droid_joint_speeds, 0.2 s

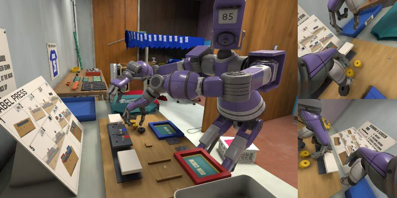R joints 92 56 -53 102 56 -50 9, 646 -223 129, 37 -2 -93, 81 50 31, 45, tips 15 17 124, 24 77 125, 6 77 125, -10 40 66. L joints 117 15 -93 83 60 -55 42, 600 -84 52, 1 -1 -100, -82 57 -1, 37, tips 15 -21 124, 24 -73 125, 6 -73 125, -10 -40 66. Torso joints 325. Base. Camera 954 562 390, -53 -80 -29, -84 54 3

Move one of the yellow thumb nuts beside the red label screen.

[0.00, 0.00, 0.00, 0.00, 0.00, 0.00, 0.00, 0.53, 0.000, 0.000, 0.000, 0.000, 0.000, 0.000, 0.000, 0.000, 0.000, 0.000, 0.000, 0.000, -0.07, -0.01, -0.02, -0.03, -0.07, 0.04, 0.01, 0.61, 0.000, 0.000, 0.000, 0.000, 0.000, 0.000, 0.000, 0.000, 0.000, 0.000, 0.000, 0.000, 0.000, 0.000, 0.000, 0.00]
